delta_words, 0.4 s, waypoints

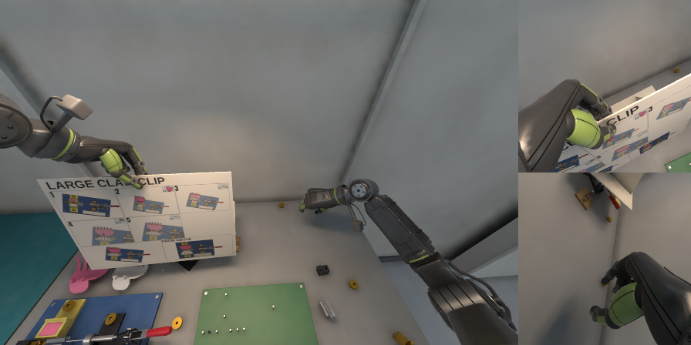R 196 538 430, -2 93 36, -99 -6 11, 25, tips 15 18 124, 16 73 125, 6 43 73, -10 40 65, -21 39 59. L -286 277 312, 34 94 -9, 4 -11 -99, 0, tips 16 -33 124, 24 -49 125, 6 -47 125, -10 -42 58, -22 -41 52. Base. Head -3 39. Camera 636, 0 63 78, 100 0 0

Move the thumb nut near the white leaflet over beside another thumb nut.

R left 77 down 27 away 79 tipaway 6 ccw 15 tipright 2 open 3t500499500i499503500m500500501r500500501l500500500 L up 1t500494498i499503499m499503498r500500500l501501501 B500500500
